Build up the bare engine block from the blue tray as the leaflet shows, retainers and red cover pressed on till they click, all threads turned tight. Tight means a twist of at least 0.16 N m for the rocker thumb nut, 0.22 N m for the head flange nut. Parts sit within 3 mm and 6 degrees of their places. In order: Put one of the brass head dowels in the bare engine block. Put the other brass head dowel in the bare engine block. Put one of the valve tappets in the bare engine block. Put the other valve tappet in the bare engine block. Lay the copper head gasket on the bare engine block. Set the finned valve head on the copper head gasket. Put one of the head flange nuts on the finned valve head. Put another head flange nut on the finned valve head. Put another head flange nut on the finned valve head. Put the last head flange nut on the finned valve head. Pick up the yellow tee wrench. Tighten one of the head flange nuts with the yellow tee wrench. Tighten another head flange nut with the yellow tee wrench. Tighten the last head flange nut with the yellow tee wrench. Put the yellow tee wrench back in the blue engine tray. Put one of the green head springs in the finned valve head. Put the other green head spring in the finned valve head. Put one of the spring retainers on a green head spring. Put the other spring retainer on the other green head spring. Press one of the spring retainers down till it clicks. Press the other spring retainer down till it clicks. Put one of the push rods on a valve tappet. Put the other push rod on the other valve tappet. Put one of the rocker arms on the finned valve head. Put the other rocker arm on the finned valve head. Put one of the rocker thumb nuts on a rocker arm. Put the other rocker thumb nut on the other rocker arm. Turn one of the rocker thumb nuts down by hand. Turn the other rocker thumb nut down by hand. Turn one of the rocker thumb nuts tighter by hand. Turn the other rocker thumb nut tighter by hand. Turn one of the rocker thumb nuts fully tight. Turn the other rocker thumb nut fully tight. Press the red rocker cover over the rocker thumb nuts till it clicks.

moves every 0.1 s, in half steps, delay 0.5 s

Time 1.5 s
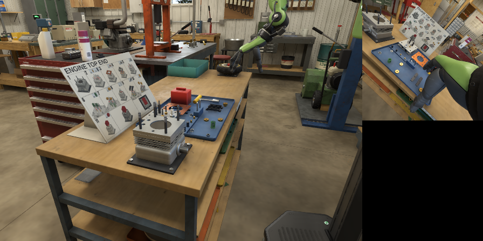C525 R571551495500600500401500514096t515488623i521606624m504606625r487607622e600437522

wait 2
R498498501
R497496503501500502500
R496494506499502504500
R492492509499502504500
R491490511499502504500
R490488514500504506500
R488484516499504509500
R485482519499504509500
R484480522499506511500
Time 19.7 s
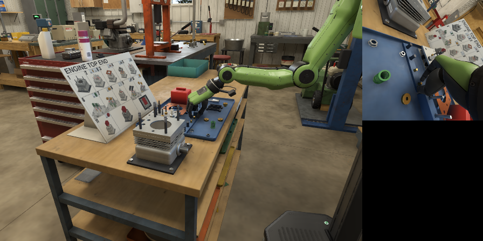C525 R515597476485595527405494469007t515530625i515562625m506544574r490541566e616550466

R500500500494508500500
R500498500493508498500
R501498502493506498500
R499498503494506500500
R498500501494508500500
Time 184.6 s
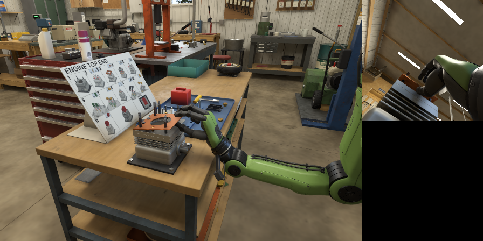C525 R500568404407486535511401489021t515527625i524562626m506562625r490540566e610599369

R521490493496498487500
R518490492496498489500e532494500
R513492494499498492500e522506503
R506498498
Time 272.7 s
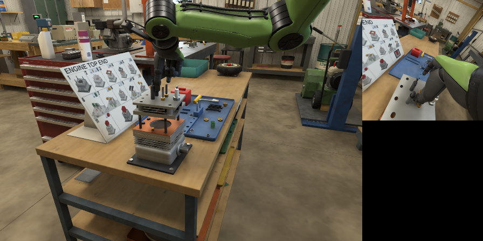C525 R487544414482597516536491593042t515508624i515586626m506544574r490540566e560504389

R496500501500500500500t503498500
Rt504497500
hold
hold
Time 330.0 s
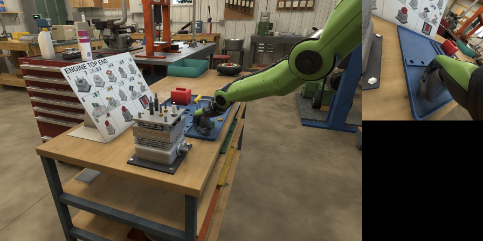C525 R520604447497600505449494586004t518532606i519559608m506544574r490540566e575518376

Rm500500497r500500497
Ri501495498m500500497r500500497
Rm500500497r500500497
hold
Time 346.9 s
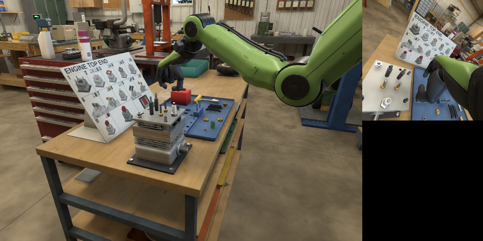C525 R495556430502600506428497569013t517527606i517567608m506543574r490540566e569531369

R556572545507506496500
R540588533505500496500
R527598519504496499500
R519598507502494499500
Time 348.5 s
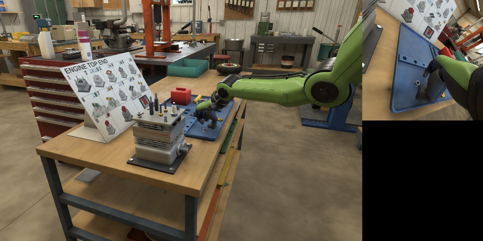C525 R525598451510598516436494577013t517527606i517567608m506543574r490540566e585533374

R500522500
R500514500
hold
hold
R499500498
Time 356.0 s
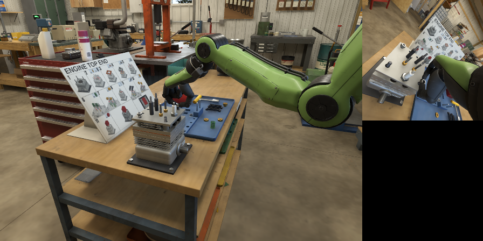C525 R498564418504598519413494549004t517532607i518558608m507544567r490541560e574538357

hold
hold
hold
R500502500
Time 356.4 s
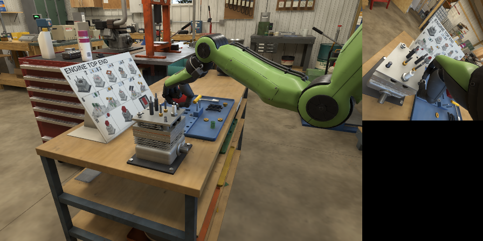C525 R498564418504598519413494549004t517533606i518558608m507544567r490541560e574538357

R500506500
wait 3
Ri500499499
Rt500499500i500499500
Rt500498500i500502500
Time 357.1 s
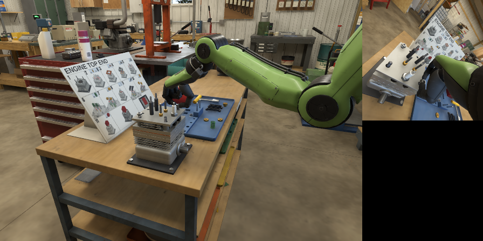C525 R498565418504598519413494549004t517533606i518558608m507544567r490541560e574538357

Rt500497501i500503500
Rt500496500i500504500
Rt500495500i499507500m500500502r500500502
Rt500498500i499505500m500499504r500499504
Rm500499505r500499505
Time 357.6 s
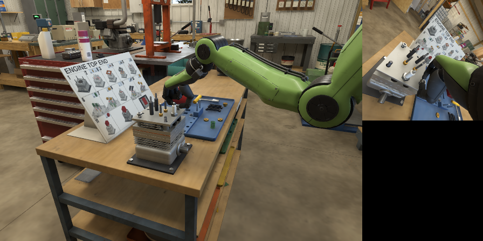C525 R498565418504598519413494549005t517532606i518559608m507544567r490541560e574538357

R500488500m500500504
R500468500m500500503r500500502
R500464500r500500501
R499480498r500500501
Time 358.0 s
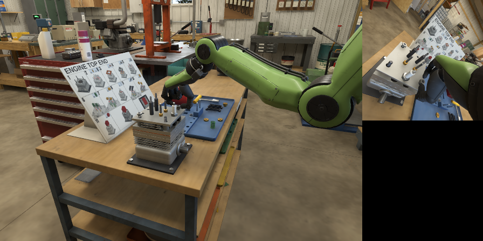C525 R498565418504598519413494549013t517527607i518565608m507544568r490541561e574538357

hold
hold
hold
hold
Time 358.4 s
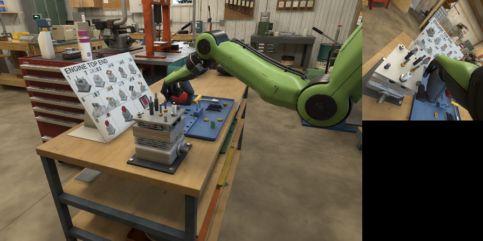C525 R498561418504598519413494549013t517527607i517567608m507543573r490540565e574537357

Rt500499501i500501502m500500501
Rt500493508i499509510m499501512r500499505
Rt501480516i500523516m498510532r499501525
Rt500470515i502531513m498538546r498527550
Rt499470507i504524505m498559536r498555549
R500500500t498482500i504511500m500543516r498562526
Rt498491498i503506498m500525501r500535504
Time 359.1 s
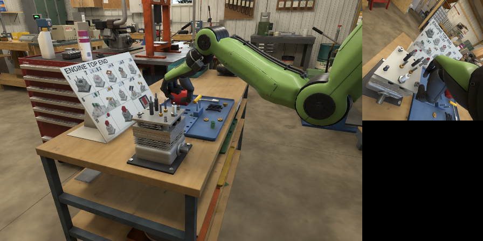C525 R498559418504598519413494549014t517527608i517568610m506543575r490540566e573537358

Ri501504499m500511499r500517497
Rt499498500m500507500
hold
hold
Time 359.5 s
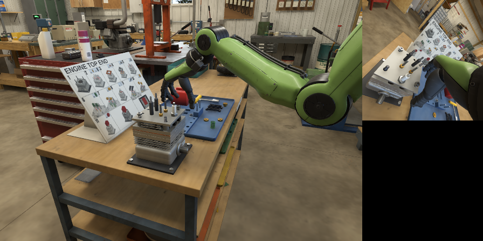C525 R498560418504598519413494549092t517491624i520602625m504596626r488590624e573537358

hold
R500470500
R500438500
R498426501
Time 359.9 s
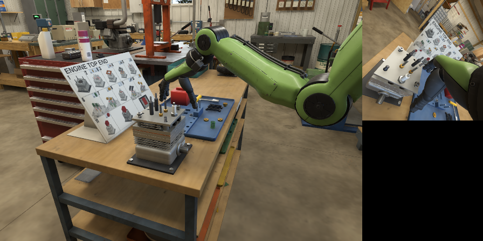C525 R498560418504598519413494549096t515487623i521606624m504606625r488606621e573537358

R500436500500502500500
R500462500
hold
hold
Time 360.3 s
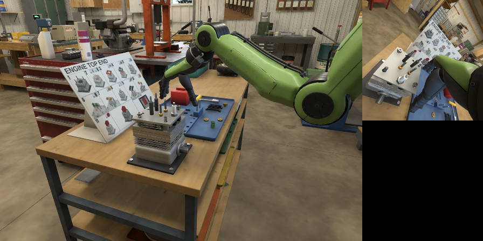C525 R498555418504598519413494549096t515488623i521606624m504606625r488606621e573537358

R500500500
hold
B500500503
B500500508
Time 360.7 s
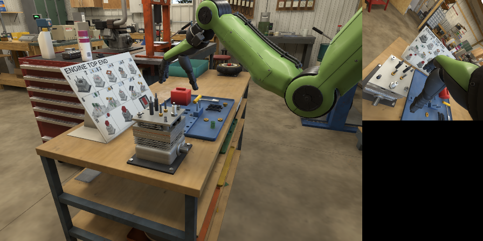C525 R498545418504598519413494549096t515488623i521606624m504606625r488606621e569534361

B500500515
B500500522
R497500499 B500500528
B500500534
B500500539
R499500498 B500500544
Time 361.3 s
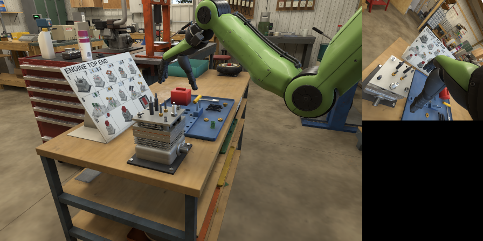C525 R497545417504598519413494549096t515488623i521606624m504606625r488606621e568534361

R499500498500500500500 B500500549
B500500555
R497500499 B500500559
B500500564
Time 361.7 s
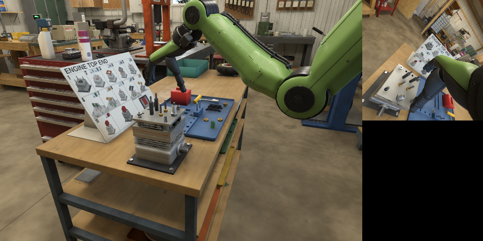C525 R485545409502598519409494540096t515488623i521606624m504606625r488606621e560534359

B500500568
B500500571
B500500575
B500500578
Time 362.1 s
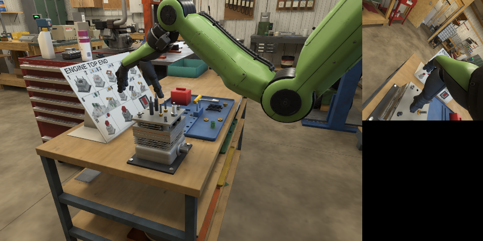C525 R468545392499598519404494526096t515488623i521606624m504606625r488606621e549534354

B500500581
B500500582
B500500584
R501500497500498500500 B500500586
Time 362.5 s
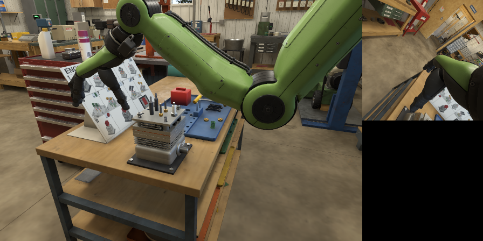C525 R452545370496598519401494508096t515488623i521606624m504606625r488606621e540534348

B500500587
R501498497500500500500 B500500587
B500500587
B500500587
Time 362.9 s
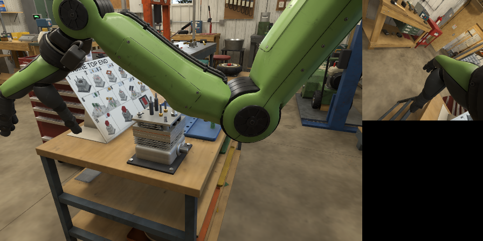C525 R435545331491598517402494482096t515488623i521606624m504606625r488606621e524534332

R500500500 B500500586
B500500585
B500500582
B500500580
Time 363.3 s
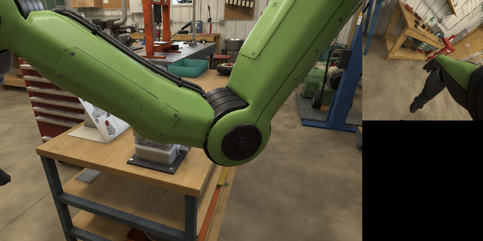C525 R429545296487598515409494460096t515488623i521606624m504606625r488606621e517534319

B500500578
B500500574
B500500571
B500500567
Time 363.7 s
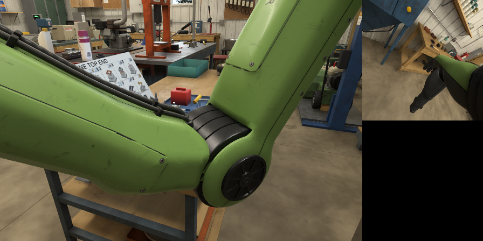C525 R432544257484598511422494438096t515488623i521606624m504606625r488606621e511534301

B500500564
B500500558
R501500502 B500500553
B500500548
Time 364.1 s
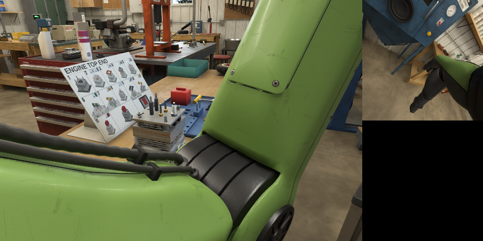C525 R444544222482598507438494421096t515488623i521606624m504606625r488606621e511534284

B500500544
R500500500 B500500538
B500500532
B500500526
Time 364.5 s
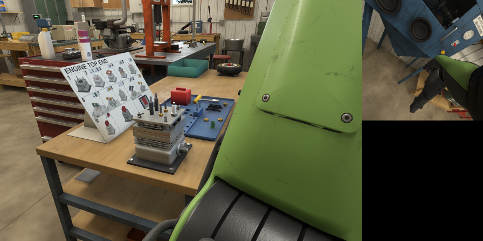C525 R461544194481598503456494410096t515488623i521606624m504606625r488606621e514534267

B500500520
B500500514
R499500503 B500500507
B499500502
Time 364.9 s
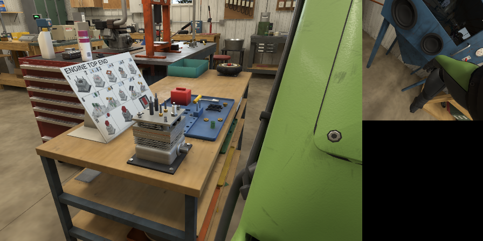C525 R474545180480598501468494406096t515488623i521606624m504606625r488606621e517534259

B495500500
B489500500
B482500500
R503496503 B475500499
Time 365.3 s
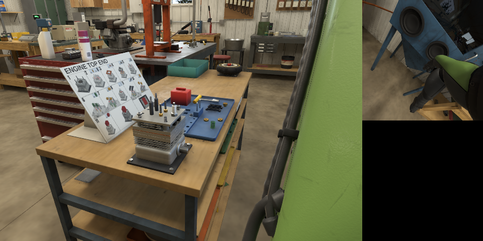C525 R480545174480598500473494404096t515488623i521606624m504606625r488606621e518534256

B469500499
B463500500
B457500500
B452500500
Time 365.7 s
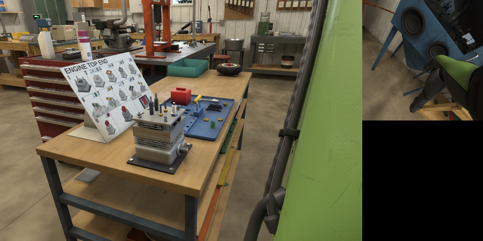C525 R480545176480598500473495404096t515488623i521606624m504606625r488606621e519534258

B448500500
B443500500
B439500500
B435500500
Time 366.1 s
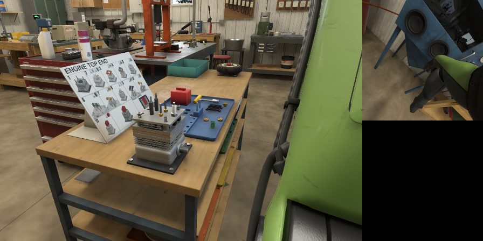C525 R486545187480598500473494404096t515488623i521606624m504606625r488606621e524534269

B432500500
B429500500
B428500500
B427500500
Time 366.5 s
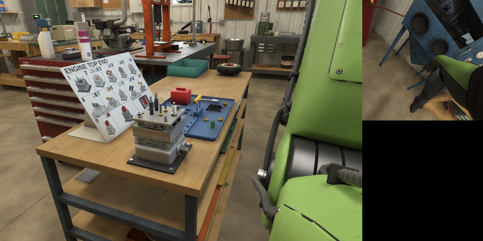C525 R495545207480598500473494404096t515488623i521606624m504606625r488606621e534534290

B425500500
B425500500
B426500500
B427500500
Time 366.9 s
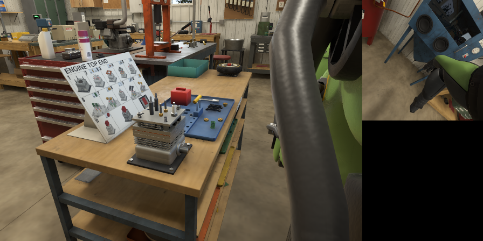C525 R509545237480598500473494404096t515488623i521606624m504606625r488606621e549534323

B428500500
B430500500
B433500500
B436500500
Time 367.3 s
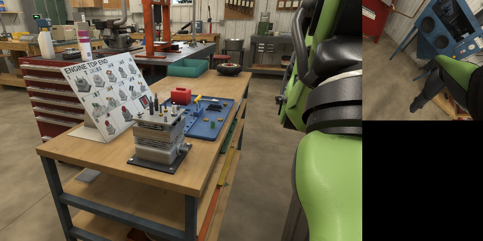C525 R522544266480598500473494404096t515488623i521606624m504606625r488606621e562534352

B440500500
B444500501
B449500501
B454500500
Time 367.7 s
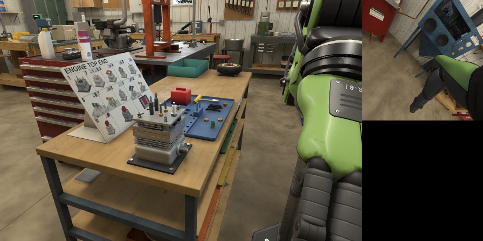C525 R535544294480598500473494404096t515488623i521606624m504606625r488606621e575534379

B459500500
B465500500
B471500500
B477500500
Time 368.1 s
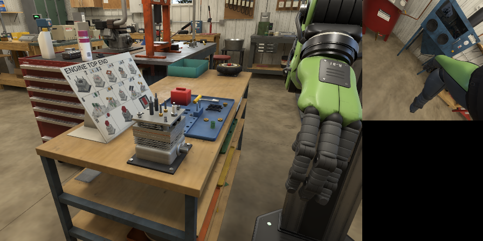C525 R545544315480598500473494404096t515488623i521606624m504606625r488606621e583534396

B483500500
B490500500
B496500499
B500500493
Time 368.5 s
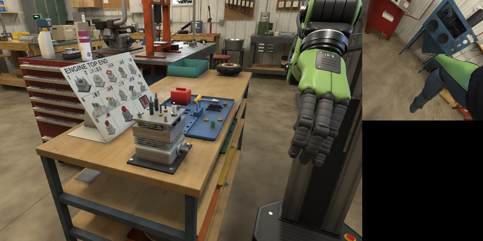C525 R552544331480598500473494404096t515488623i521606624m504606625r488606621e590534413

B501500482
B500500469
R499500504 B500500457
R497498505500502500500 B500500447
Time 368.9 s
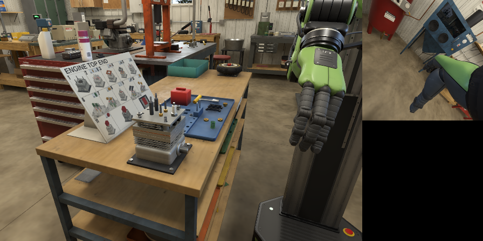C525 R555544338480598499473494404096t515488623i521606624m504606625r488606621e593534420

B500500439
R500500500 B500500432
B500500426
R501500502 B500500423
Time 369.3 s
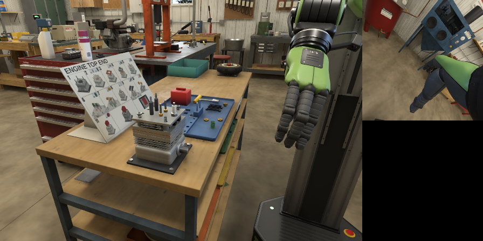C525 R550545342480598501468494405096t515488623i521606624m504606625r488606621e592534423

B500500421
B500500421
B500500424
B500500428
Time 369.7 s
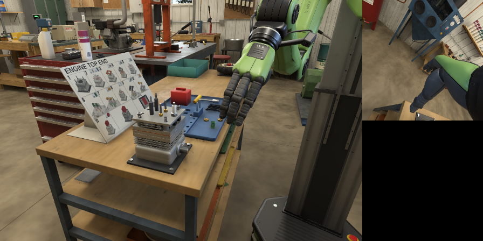C525 R532544364481598504452494413096t515488623i521606624m504606625r488606621e588534436

B500500434
B500500442
B500500452
R501500497 B500500462
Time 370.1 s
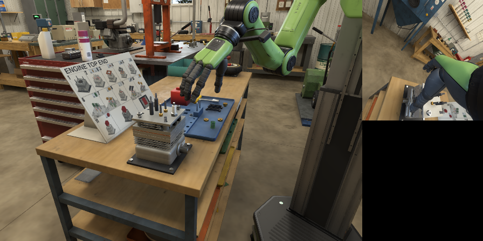C525 R515545397482598509433494426096t515488623i521606624m504606625r488606621e586534453

B500500474
R499500498 B500500486
R499500496
hold
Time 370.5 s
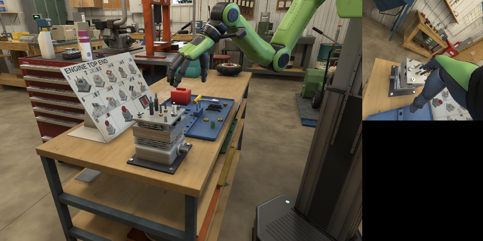C525 R507545426484598512419494441096t515488623i521606624m504606625r488606621e587534468

hold
R500500500500500500500
hold
hold
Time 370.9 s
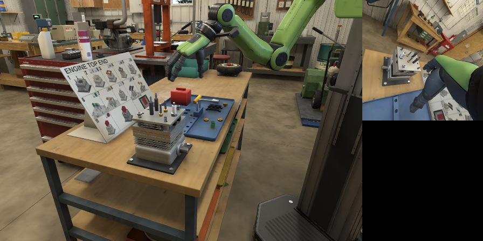C525 R505545439486598513415494448096t515488623i521606624m504606625r488606621e589534473

R500504500
R500512500e500512500
R500526500e500528500
R500538500e500540500
R500548500e503544501
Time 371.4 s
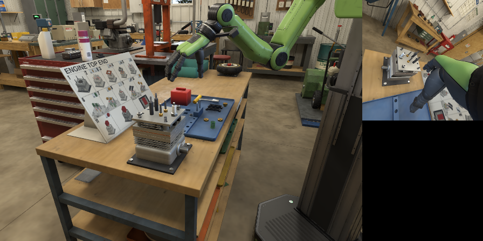C525 R505545439486598513415494448096t515488623i521606624m504606625r488606621e589534473

R500552500e504544501
R500546500e503542501
R500540500e500540500
R500540500e500540500
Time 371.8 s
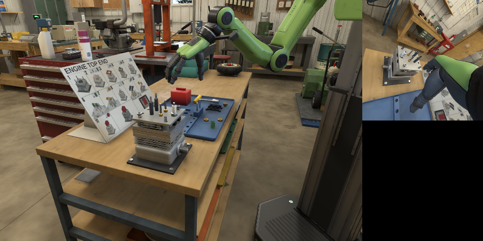C525 R505548439486598513415494448096t515488623i521606624m504606625r488606621e589537473

R500538500e499540498
R500538500e499540498
R499540498e500540500
R499540498e500540500
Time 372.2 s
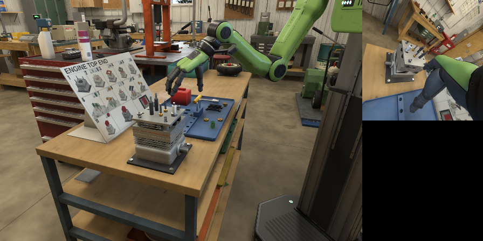C525 R505559439486598513415494448096t515488623i521606624m504606625r488606621e589548474

R502538499e500540500
R502538499e500540500
R500538500e500540500
R500532500e496538499
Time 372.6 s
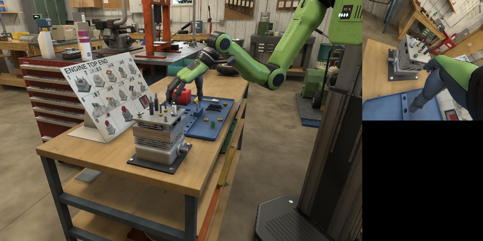C525 R505567439486598513415494448096t515488623i521606624m504606625r488606621e589555474

R500518500e493528498
R500504500
hold
hold
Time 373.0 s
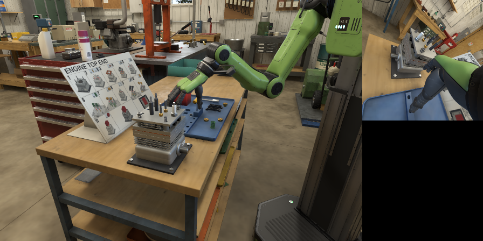C525 R505575439486598513415494448096t515488623i521606624m504606625r488606621e589564474

hold
hold
R504506518501508496500t500504501i500498501m500499500r500496500
R508510537499516492500t500517504i500491503m500494501
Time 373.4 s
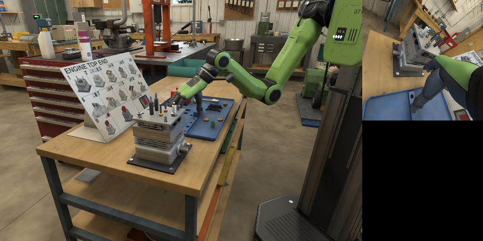C525 R505579439486598513415494448096t515488623i521606624m504606625r488606621e588569473

R511512553498526488500t500507502i500498501m500498500
R514514565500532485500t500498500i500499500m500498500
R516512569500534485500i500502499
R518510570500534487500
